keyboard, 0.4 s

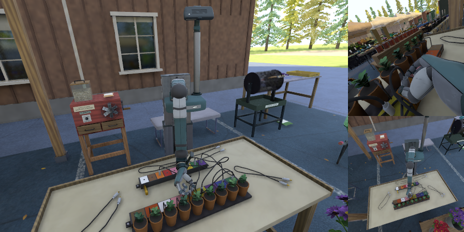R 51 655 626, 57 47 -68, -77 0 -64, 2, tips 18 34 106, 18 57 109, 6 46 62. Base. Camera 712, -2 37 93, 100 5 0

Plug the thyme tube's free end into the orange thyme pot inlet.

> x2
